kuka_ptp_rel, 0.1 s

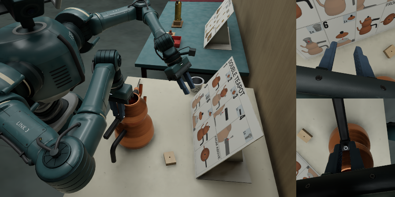R joints 88 28 -80 127 -86 99 -163, 304 -62 211, 0 -1 -100, -99 13 0, 16. L joints 95 49 -101 112 -115 56 47, 532 145 188, 53 -25 -81, -42 -91 0, 35. Torso joints 407. Base. Camera 543 -512 706, -21 72 -66, 97 23 -5

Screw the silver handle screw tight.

R: PTP_REL {A1 -0.02, A2 0.02, A3 0.01, A4 -0.01, A5 -0.01, A6 0.00, A7 -0.11}
R: GRIP(13.0)
